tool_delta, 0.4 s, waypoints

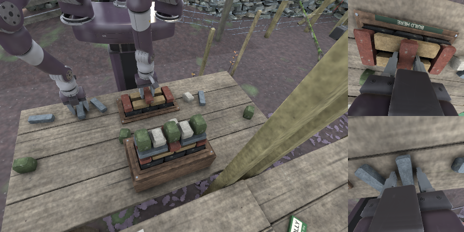R -408 695 544, 0 100 0, -91 0 -41, 55. L -82 629 612, 0 100 1, 93 0 36, 44. Base. Camera 1513, 7 79 61, 100 -8 0

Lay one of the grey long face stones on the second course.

R500501500500500499468 L500500500499500500500 B500500500
